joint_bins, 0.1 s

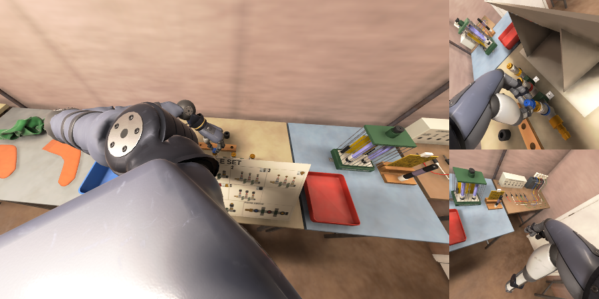R joints -2 119 21 113 104 -62 35, 476 -354 538, 0 0 -100, 100 0 0, 96, tips 15 -12 123, 21 106 124, 4 106 125, -13 107 122, -28 104 102. L joints -64 51 39 122 92 -51 -60, 253 390 151, 0 0 -100, -64 77 0, 9, tips 15 -34 124, 24 -58 126, 7 -57 125, -10 -42 57, -22 -41 53. Torso joints 888. Base. Head 57 58. Camera 88 57 735, 29 44 -85, 83 -55 0

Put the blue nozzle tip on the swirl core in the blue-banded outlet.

128 128 128 128 128 128 128 255 128 128 128 128 128 128 128 128 128 128 128 128 128 128 128 132 126 125 126 126 127 127 0 128 128 128 128 128 128 128 128 128 128 128 128 128 128 128 128 128 128 128 128 128
